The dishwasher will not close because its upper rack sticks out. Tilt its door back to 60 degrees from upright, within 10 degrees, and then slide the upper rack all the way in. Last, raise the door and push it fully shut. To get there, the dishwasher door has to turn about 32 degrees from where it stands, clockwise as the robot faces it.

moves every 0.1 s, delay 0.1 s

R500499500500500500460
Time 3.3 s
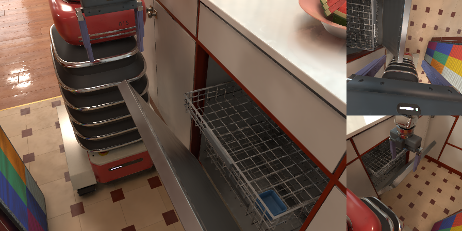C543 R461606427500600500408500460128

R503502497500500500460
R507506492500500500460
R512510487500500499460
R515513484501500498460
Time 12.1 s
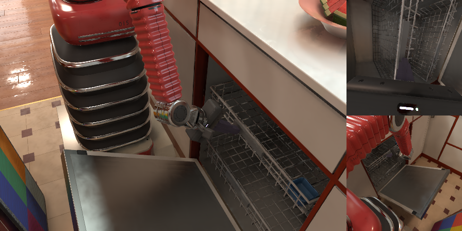C543 R554672419575558532447582477000

R503499501
R503499501
hold
R501499501
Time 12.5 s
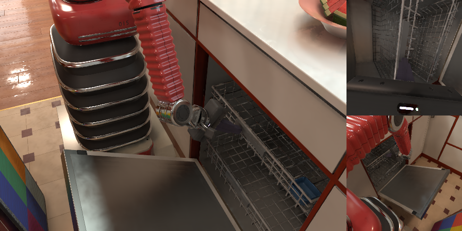C543 R555672420575557532447582477000

hold
hold
hold
R501499501
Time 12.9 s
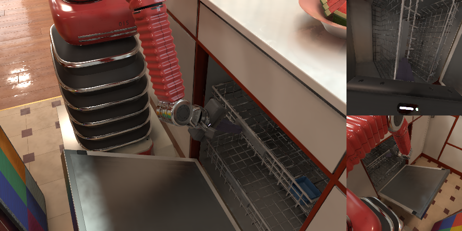C543 R555672420575557532447582477000

R502499501
R503499502
R504498502
R500499500
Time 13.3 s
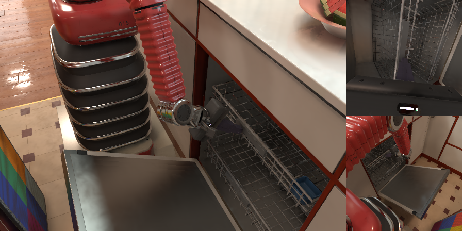C543 R556672420575558532447582477000

hold
hold
R500498501
hold
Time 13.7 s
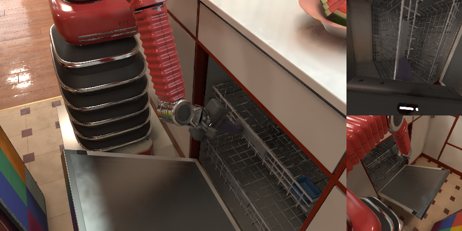C543 R556672420575558532447582477000

hold
R491500496
R480501492
R466503486499500502500
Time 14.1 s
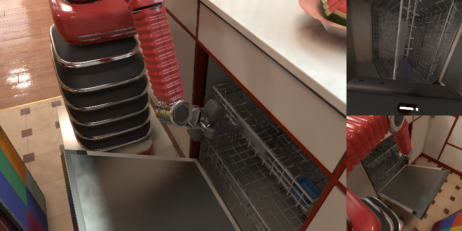C543 R553672419575557532447582477000

R457505482499500504500
R450506479498500506500
R448506479497499508500
R448505478496499510500
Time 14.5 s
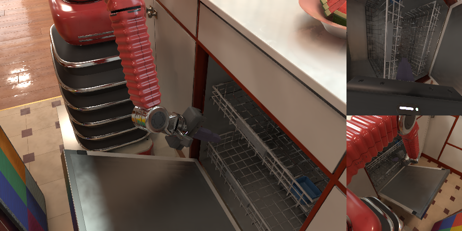C543 R534675411572563530442578475000

R447506478495500511500
R446506478495500513500
R446506477495500514500
R446506477494499515500
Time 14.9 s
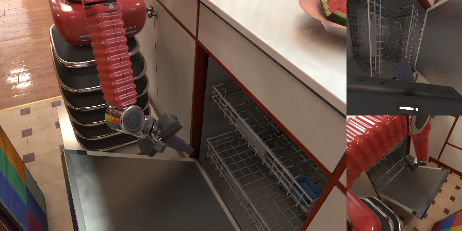C543 R512678401560576526430565470000

R445506477493499516500
R445506477493500516500
R446506477494500516500
R445506477494500516500
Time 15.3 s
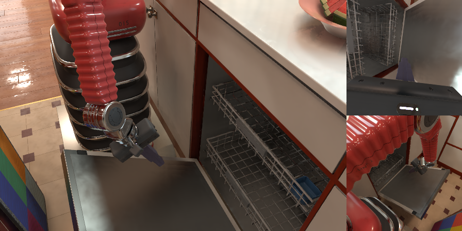C543 R488681391542589518419546465000

R445506477494500515500
R446506478495500513500
R446506477495499512500
R447506477495499510500
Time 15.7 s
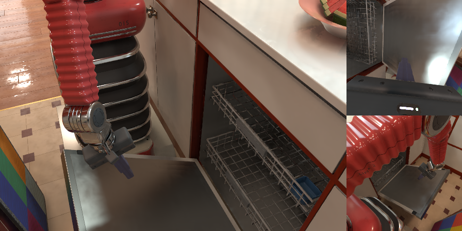C543 R465684381524596511412527462000

R447506477496500509500
R447507478498500507500
R448506478499500504500
R449506479499500502500
